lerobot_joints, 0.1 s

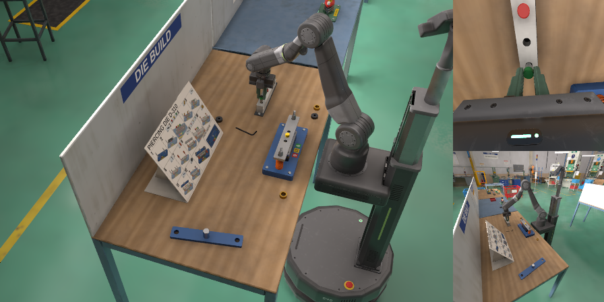R joints 19 39 87 0 54 -109, 504 -224 86, 0 0 -100, -100 0 0, 17. Torso joints 475. Base. Camera 82 1444 1493, 24 -65 -72, -95 -32 -2
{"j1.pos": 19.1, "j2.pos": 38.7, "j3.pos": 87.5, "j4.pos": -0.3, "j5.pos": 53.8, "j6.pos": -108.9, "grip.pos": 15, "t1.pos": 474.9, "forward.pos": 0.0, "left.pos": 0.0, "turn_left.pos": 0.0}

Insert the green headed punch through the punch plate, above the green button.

{"j1.pos": 18.7, "j2.pos": 34.9, "j3.pos": 87.1, "j4.pos": -0.3, "j5.pos": 58.0, "j6.pos": -108.4, "grip.pos": 0, "t1.pos": 475.0, "forward.pos": 0.1, "left.pos": -0.1, "turn_left.pos": 0.0}
